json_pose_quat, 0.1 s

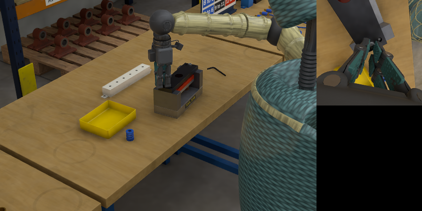R 683 -61 141, 0 1 -100, -91 42 0, 10. Base. Camera -605 1041 1051, 66 -55 -51, -65 -76 -3
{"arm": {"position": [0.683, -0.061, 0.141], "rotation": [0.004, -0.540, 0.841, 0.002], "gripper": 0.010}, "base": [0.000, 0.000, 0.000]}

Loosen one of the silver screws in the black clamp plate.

{"arm": {"position": [0.685, -0.066, 0.139], "rotation": [0.000, -0.453, 0.891, 0.003], "gripper": 0.022}, "base": [0.000, 0.000, 0.001]}
